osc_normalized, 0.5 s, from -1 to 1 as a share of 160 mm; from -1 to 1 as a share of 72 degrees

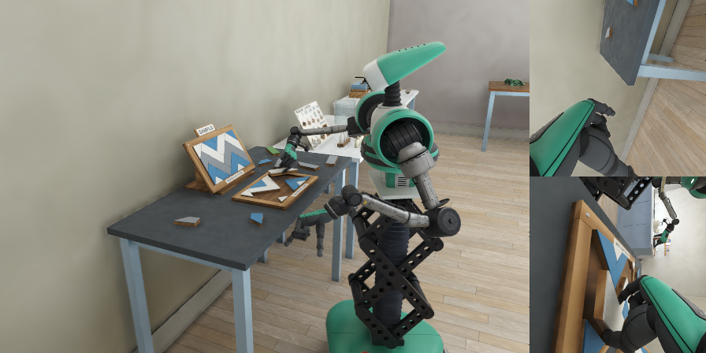R 445 -455 57, 62 25 -74, -36 93 0, 29, tips 16 16 124, 15 75 125, 7 45 62, -10 43 56, -22 42 51. L 360 436 113, 33 55 -76, -86 51 0, 72, tips 15 12 123, 15 -105 124, 6 -43 74, -10 -40 66, -22 -39 60. Base. Camera 392 1572 773, 7 -94 -35, -100 -6 -3

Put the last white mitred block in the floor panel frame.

[0.000, 0.004, -0.047, -0.003, -0.013, 0.000, 0.73, 0.000, 0.000, 0.000, 0.000, 0.000, 0.000, 0.000, 0.000, 0.000, 0.000, 0.000, 0.000, 0.000, 0.000, 0.000, 0.000, 0.000, 0.000, 0.000, 0.000, 0.000, -0.49, 0.000, 0.000, 0.000, 0.000, 0.000, 0.000, 0.000, 0.000, 0.000, 0.000, 0.000, 0.000, 0.000, 0.000, 0.000, 0.000, 0.000, 0.000]
